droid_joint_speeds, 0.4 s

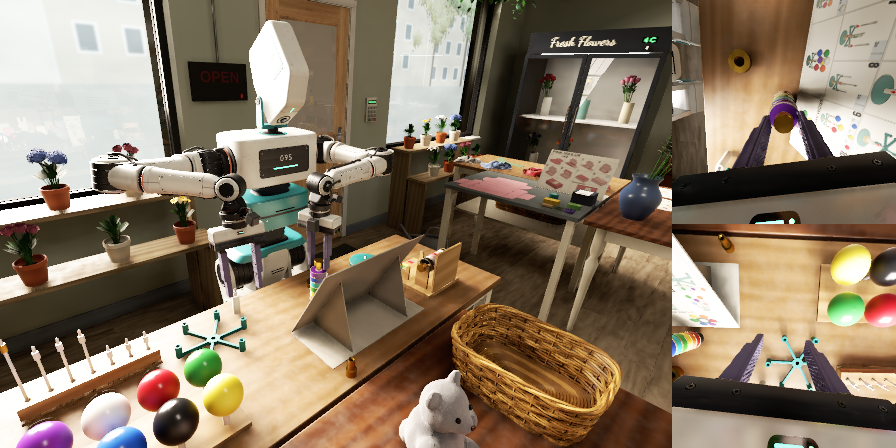R joints 112 70 -110 116 -90 82 -128, 433 -331 218, 15 -1 -99, -10 -99 0, 68. L joints 92 5 -94 92 92 -86 -166, 396 -52 178, 0 0 -100, 96 29 0, 44. Torso joints 402. Base. Camera 1174 -702 733, -68 63 -38, 67 74 3

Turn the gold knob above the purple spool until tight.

[0.00, 0.00, 0.00, 0.00, 0.00, 0.00, 0.00, 0.47, 0.00, 0.00, 0.01, 0.00, 0.00, -0.01, 1.07, 0.65, 0.002, 0.000, 0.000, 0.000]
